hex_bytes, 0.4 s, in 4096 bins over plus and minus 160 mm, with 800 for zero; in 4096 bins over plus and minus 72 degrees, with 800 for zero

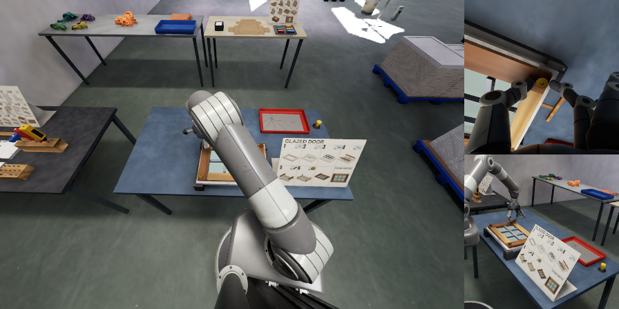R -164 759 577, 0 100 0, -30 0 95, 30, tips 0 -28 176, 30 124 158, 0 26 178, -30 121 160. Base. Head 11 57. Camera 1680, 0 84 54, 100 0 0

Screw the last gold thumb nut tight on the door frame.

8008057FF8007FF2A9CE0800800800800800800800800800800800800800800800800800
